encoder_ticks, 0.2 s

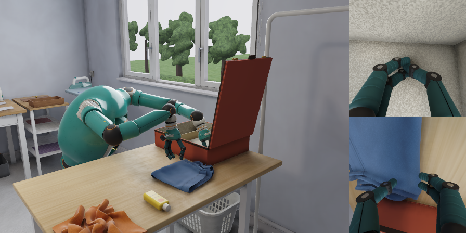R joints 89 63 -44 101 -106 101 76, 564 -231 67, 17 -5 -98, -91 38 -17, 45, tips 0 -32 145, 12 31 146, -12 30 146. L joints 105 29 -64 60 -117 60 -67, 723 -42 20, 47 -30 -83, -54 -84 -1, 0, tips 0 -2 141, 12 -3 144, -12 10 136. Torso joints 358. Base. Camera 951 -1544 624, -28 93 -25, 96 28 -1
3065,2770,1542,3202,844,3197,2913,45,0,-32,145,12,31,146,-12,30,146,3237,2378,1323,2736,720,2727,1282,0,0,-2,141,12,-3,144,-12,10,136,358,0,0,2048

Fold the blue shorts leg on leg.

3054,2772,1538,3235,845,3207,2951,45,0,-32,145,12,31,146,-12,31,146,3222,2364,1309,2718,714,2720,1278,1,0,-20,129,12,12,136,-12,15,137,357,0,0,2048
